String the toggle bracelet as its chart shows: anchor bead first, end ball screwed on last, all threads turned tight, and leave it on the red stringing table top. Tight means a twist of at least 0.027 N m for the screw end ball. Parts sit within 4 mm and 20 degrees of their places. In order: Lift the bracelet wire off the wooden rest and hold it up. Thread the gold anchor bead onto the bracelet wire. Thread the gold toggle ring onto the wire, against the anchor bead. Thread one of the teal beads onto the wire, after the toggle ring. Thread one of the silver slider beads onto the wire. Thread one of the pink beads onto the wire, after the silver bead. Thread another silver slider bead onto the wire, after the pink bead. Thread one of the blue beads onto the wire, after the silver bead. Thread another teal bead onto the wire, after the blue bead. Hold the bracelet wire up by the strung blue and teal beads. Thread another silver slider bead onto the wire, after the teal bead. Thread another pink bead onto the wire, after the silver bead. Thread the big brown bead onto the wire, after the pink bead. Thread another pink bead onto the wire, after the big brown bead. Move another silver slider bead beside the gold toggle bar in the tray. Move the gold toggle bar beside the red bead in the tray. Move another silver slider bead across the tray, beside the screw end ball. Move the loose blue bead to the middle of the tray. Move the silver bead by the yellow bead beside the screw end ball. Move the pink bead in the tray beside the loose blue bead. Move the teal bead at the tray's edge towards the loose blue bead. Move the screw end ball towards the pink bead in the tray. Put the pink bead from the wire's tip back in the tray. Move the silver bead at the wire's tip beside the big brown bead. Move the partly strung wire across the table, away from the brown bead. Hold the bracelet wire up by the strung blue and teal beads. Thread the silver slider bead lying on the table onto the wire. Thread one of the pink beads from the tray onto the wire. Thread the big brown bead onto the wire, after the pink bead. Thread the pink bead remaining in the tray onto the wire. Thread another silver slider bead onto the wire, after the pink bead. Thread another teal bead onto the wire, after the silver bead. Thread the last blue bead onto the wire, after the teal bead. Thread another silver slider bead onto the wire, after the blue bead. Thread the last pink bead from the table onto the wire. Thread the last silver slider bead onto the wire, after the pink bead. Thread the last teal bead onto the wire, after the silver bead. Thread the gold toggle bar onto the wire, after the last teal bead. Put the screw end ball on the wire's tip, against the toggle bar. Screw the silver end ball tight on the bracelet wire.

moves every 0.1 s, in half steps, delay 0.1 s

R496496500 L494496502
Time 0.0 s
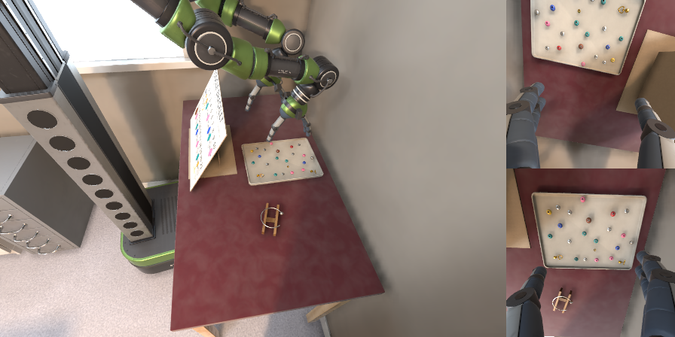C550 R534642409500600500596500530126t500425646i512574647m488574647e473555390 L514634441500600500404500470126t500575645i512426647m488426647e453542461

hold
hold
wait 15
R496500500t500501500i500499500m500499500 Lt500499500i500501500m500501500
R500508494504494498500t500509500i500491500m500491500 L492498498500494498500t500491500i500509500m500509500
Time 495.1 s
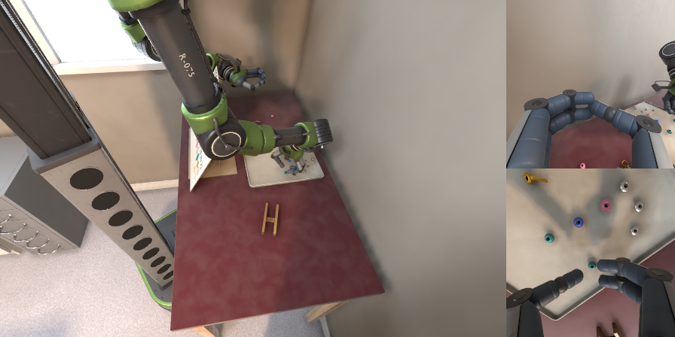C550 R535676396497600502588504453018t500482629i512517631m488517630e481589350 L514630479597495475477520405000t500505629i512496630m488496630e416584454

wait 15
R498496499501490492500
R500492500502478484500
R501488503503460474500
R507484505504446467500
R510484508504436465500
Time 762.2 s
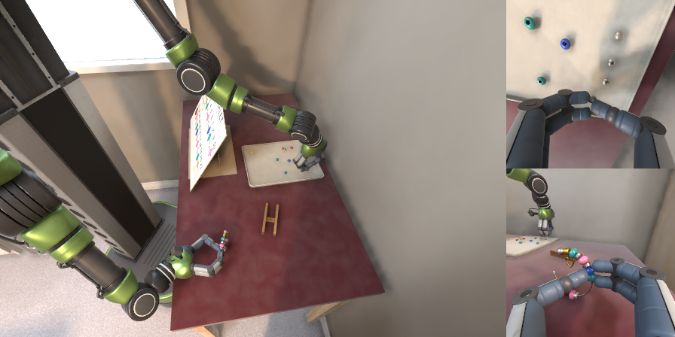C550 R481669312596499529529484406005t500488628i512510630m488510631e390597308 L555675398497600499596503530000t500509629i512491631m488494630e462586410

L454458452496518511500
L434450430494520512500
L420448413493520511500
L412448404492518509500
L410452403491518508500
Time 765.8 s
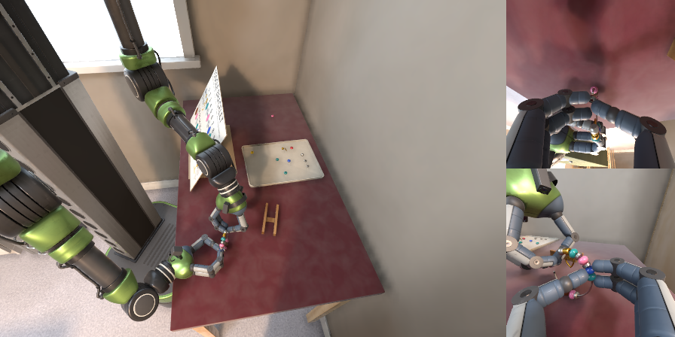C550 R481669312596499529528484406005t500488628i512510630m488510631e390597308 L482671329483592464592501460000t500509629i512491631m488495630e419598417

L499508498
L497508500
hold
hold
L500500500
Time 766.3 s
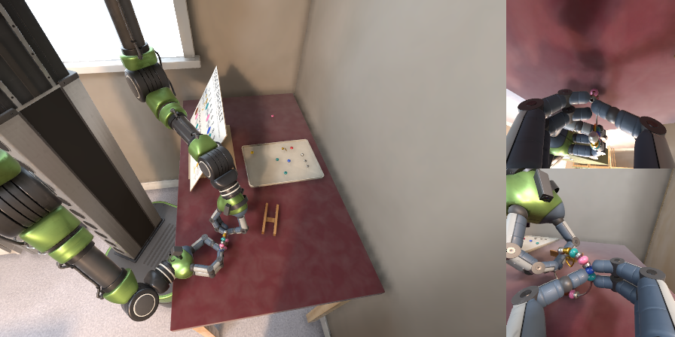C550 R481669312596499529528484406005t500488629i512510630m488510631e390597308 L482673328482591464592502460000t500509629i512491631m488495630e420598416

hold
hold
hold
hold
hold
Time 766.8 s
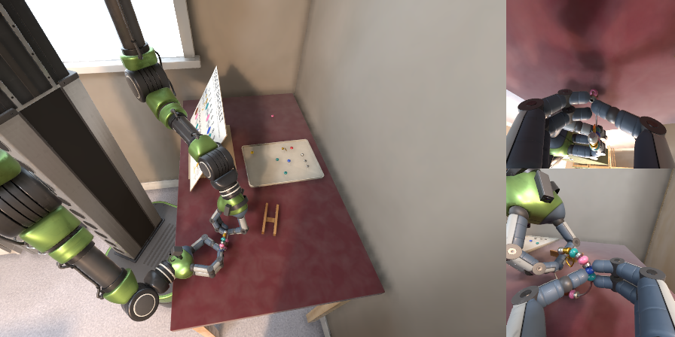C550 R481669312596499529528484406005t500488629i512510630m488510631e390597308 L483673328482591464592502460000t500509629i512491631m488495630e420598416

hold
hold
hold
hold
hold
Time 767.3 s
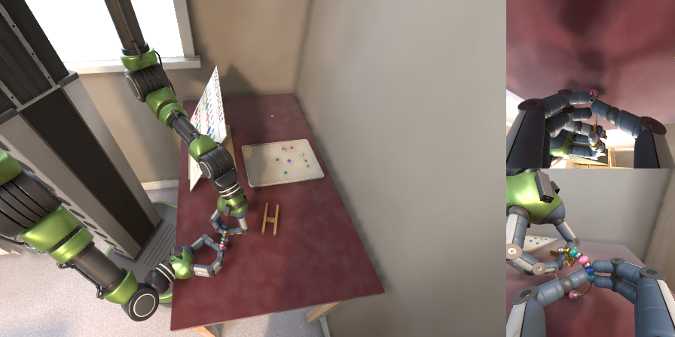C550 R481669312596499529528484406005t500488629i512510630m488510631e390597308 L483673328482591464592502460000t500509629i512491631m488495630e420598416

hold
hold
hold
hold
hold
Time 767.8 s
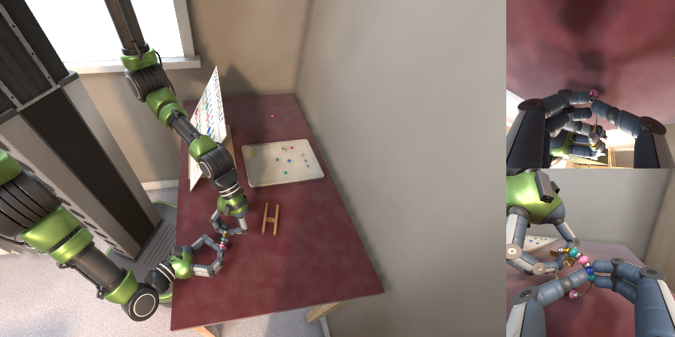C550 R481669312596499529528484406005t500488629i512510630m488510631e390597308 L483673328482591464592502460000t500509629i512491631m488495630e420598416

hold
hold
hold
hold
hold
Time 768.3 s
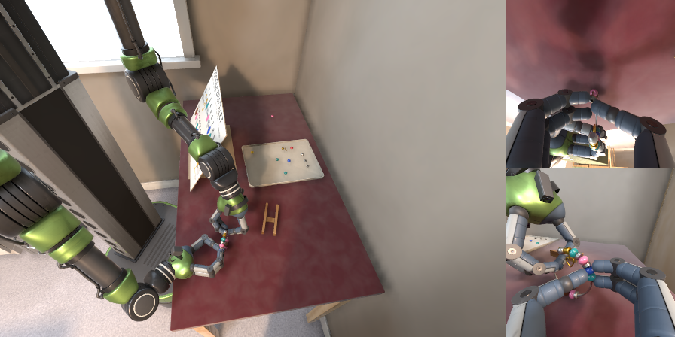C550 R481669312596499529528484406005t500488629i512510630m488510631e390597308 L483673328482591464592502460000t500509629i512491631m488495630e420598416

hold
hold
L497502500
L496504498
L496506498
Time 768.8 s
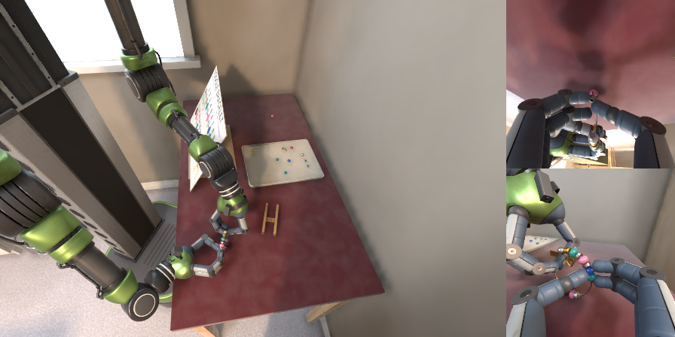C550 R481669312596499529528484406005t500488629i512510630m488510631e390597308 L482673328482591464592502460000t500509629i512491631m488495630e420598416

L496506498
hold
hold
hold
hold
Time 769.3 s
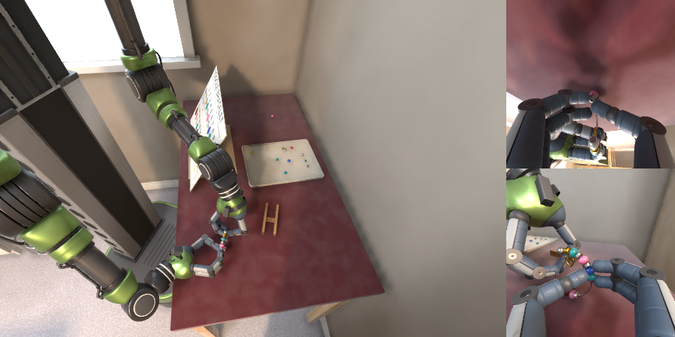C550 R481669312596499529528484406005t500488629i512510630m488510631e390597308 L482675328482591464592502460000t500509629i512491631m488495630e420598416

hold
hold
hold
hold
hold
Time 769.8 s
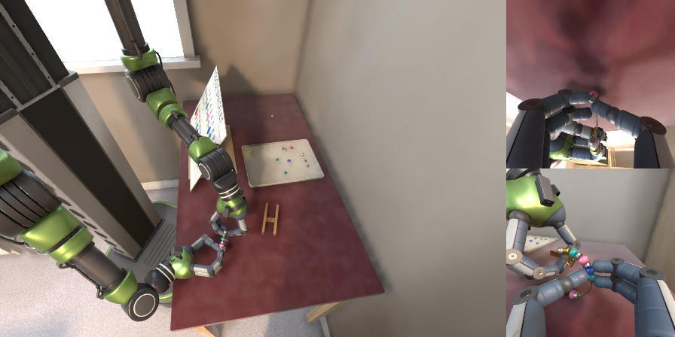C550 R481669312596499529529484406005t500488629i512511630m488510631e390597308 L482675328482591464592502460000t500509629i512491631m488495630e420598416

hold
hold
hold
hold
hold
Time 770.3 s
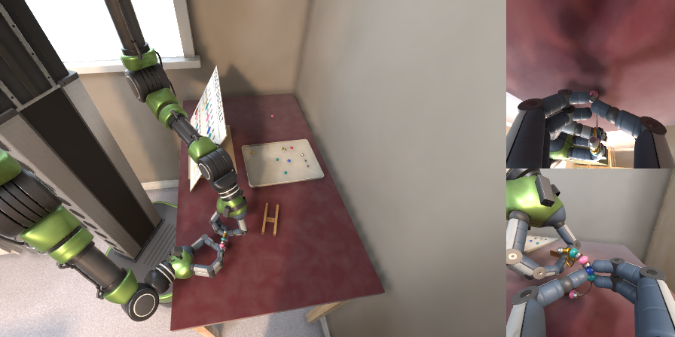C550 R481669312596499529528484406005t500488629i512510630m488510631e390597308 L482675328482591464592502460000t500509629i512491631m488495630e420598416

hold
Lt500498499i500504498
Lt500499500i500501500
Lt500501500i500499500m500499500
Ri500495496 Lt500502500i500498500m500497500
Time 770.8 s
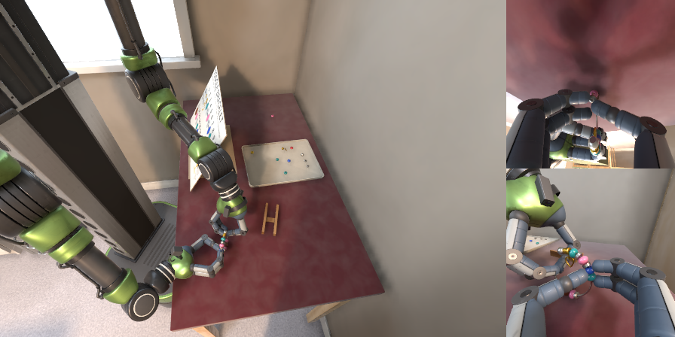C550 R481669312596499529529484406005t500488629i512510630m488510631e390597308 L482675328482591464592502460000t500509629i512491631m488495630e420598416

Lt500504500i500496500m500496500
Lt500508500i500493500m500490501
hold
Li500496499m500493501
hold
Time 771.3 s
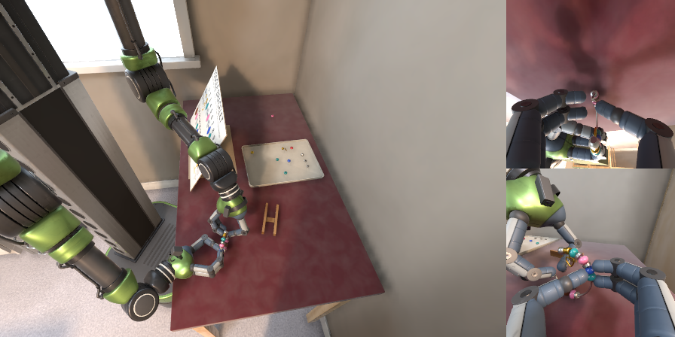C550 R481669312596499529529484406005t500488629i512511630m488510631e390597308 L482675328482591464592502460013t500516629i512485631m488487630e420598416

Lm500498500
hold
L500496503
L501494504
L503484507
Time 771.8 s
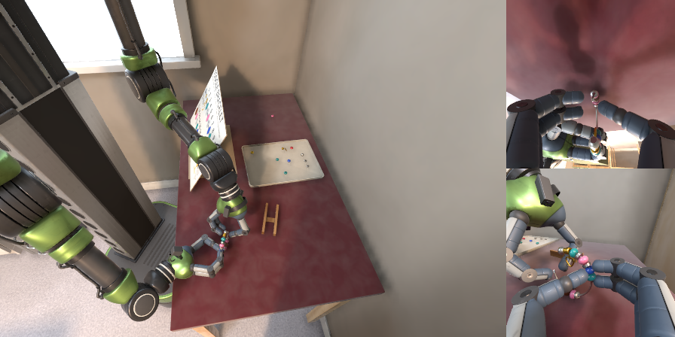C550 R481669312596499529528484406005t500488629i512511630m488510631e390597308 L482675328482591464592502460017t500518629i512483630m488484631e420598416

L503478510500498500500
L503478510504484505500t500499500i500501500
L503482513509464508500
L505486516514446512500
L512488521518434513500
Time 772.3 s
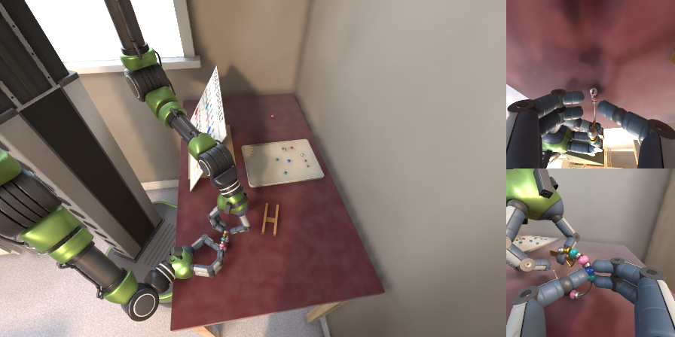C550 R481669312596499529529484406005t500488629i512511630m488510631e390597308 L483671329483592464594505466017t500517629i512484630m488483631e419598417

L521486529518428513500
L529486536521424514500
L538486544521422514500
L544484549523422512500
L555484556523424512500
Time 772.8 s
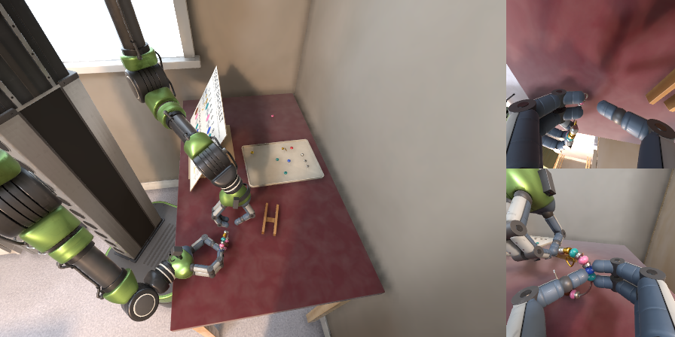C550 R481669312596499529528484406005t500488629i512511630m488510631e390597308 L487669335489594469598515512016t500517629i512484630m488483631e421598415

L564482561523424510500
L575480568523424510500
L584478573523424510500
L593478581523424510500
L601480588523424510500
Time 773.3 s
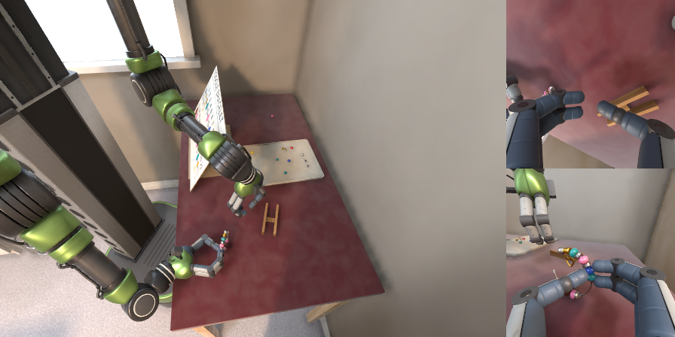C550 R481669312596499529528484406005t500488629i512511630m488510631e390597308 L499666346496598479578517560016t500517629i512484630m488483631e428596408

L606482594522426508500
L608486600521428507500
L604494607518430506500
L599502610517432505500
L588514616515434503500
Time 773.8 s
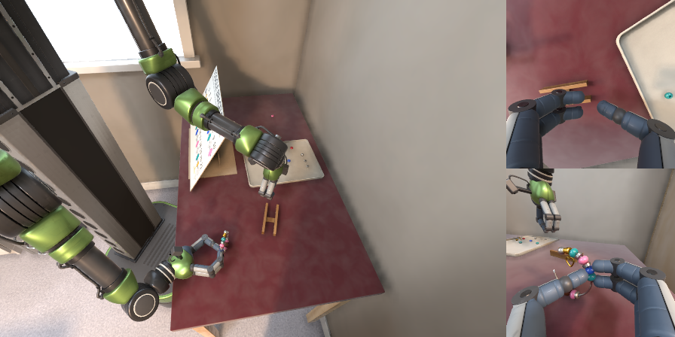C550 R481669312596499529529484406005t500488629i512511630m488510631e390597308 L520664364498599490540510591016t500517629i512484630m488483631e443592401

L579526621514438502500
L562542625513440500500
L549554622510442500500
L529558600507448497500
L515552573505456496500
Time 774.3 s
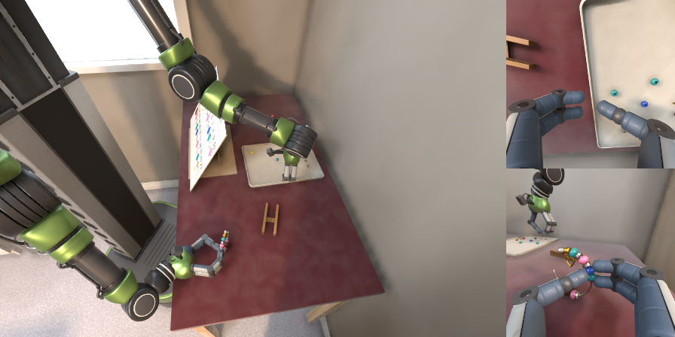C550 R481669312596499529529484406005t500488629i512511630m488510631e390597308 L535669387498600498499502600016t500517629i512484630m488483631e460585402

L503536542
hold
L498506507502494499500
hold
L498498501
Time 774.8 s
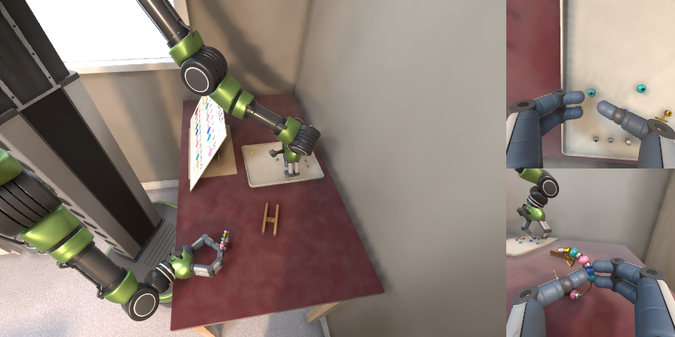C550 R481669312596499529529484406005t500488629i512511630m488510631e390597308 L537676396500600500480500598016t500517629i512484630m488483631e467581403

hold
hold
hold
hold
hold
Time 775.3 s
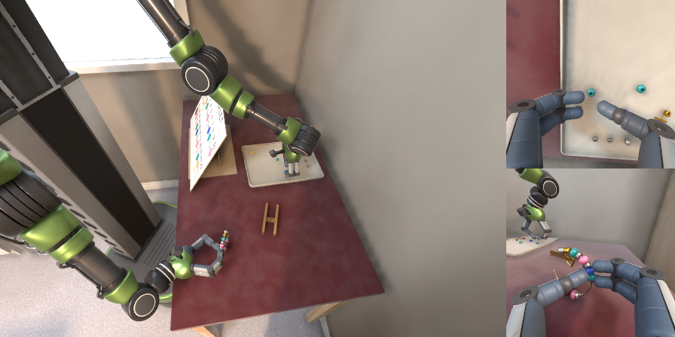C550 R481669312596499529529484406005t500488629i512511630m488510631e390597308 L537677396500600500479500598016t500517629i512484630m488483631e467581403

hold
Rt500504498i500495497m500496497
hold
hold
hold
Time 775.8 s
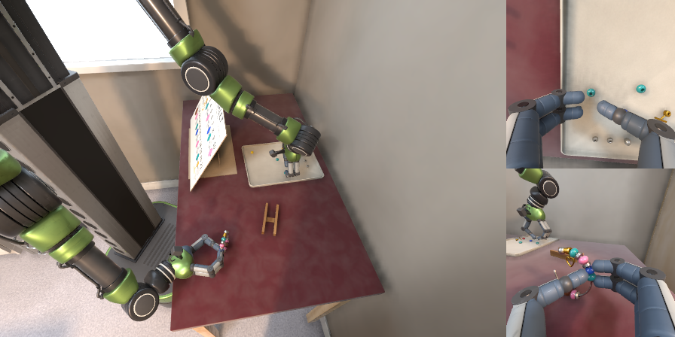C550 R481669312596499529529484406005t500488629i512511630m488510630e390597308 L537677396500600500479500598016t500517629i512484630m488483631e467581403

hold
hold
L497506503496500498500
L497516503493498498500
L497524503493498498500
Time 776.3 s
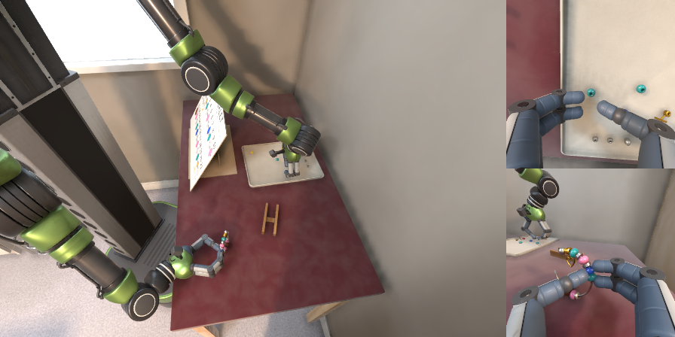C550 R481669312596499529528484406005t500488629i512511630m488510630e390597308 L537677396500600500479500598016t500517629i512484630m488483631e467581403

L496526501
L497522500
L497516500499500498500
L497510500
hold
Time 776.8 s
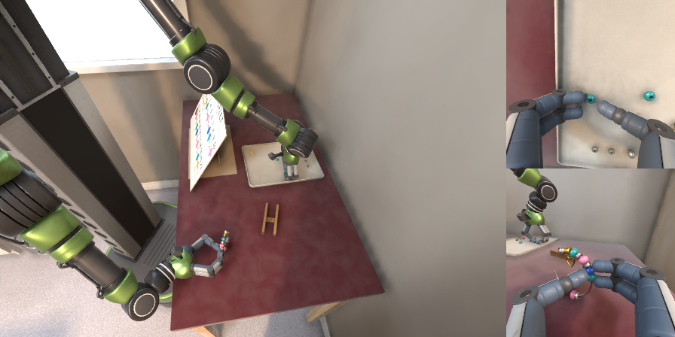C550 R481669312596499529528484406005t500488628i512511630m488510630e390597308 L537681396501600497479503598016t500517629i512484630m488483631e470579403

hold
Lt500496500i500504500m500504500
Li500505500m500505500
Lt500496501m500505500
Lt500496501i500505500m500505500
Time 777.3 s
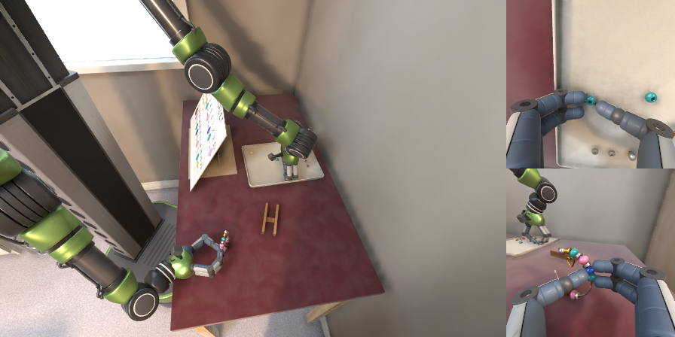C550 R481669312596499529528484406005t500488628i512511630m488510630e390597308 L536682396501600497479503598011t500514629i512487630m488486631e470579403

Lt500496501i500505500m500505500
Lt500501501i500499500m500505500
Lt500502500i500499499m500505500
Lt500499500i500502499m500500499
Lt500496499i500505499m500500499
